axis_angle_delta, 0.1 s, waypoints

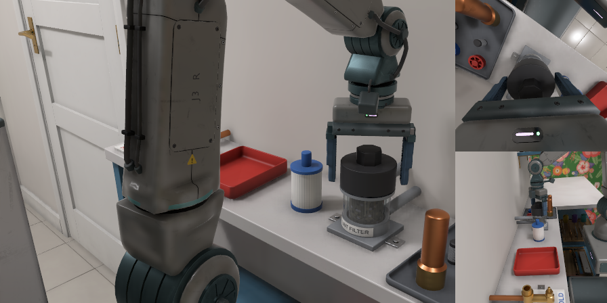R 432 0 104, 0 0 -100, -58 81 0, 99. Camera -192 -406 449, 59 71 -38, 75 -66 -6

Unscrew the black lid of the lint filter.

position: 0.0 0.1 0.0; rotation: 0.00 -0.02 1.00 1.1; gripper: 5.0
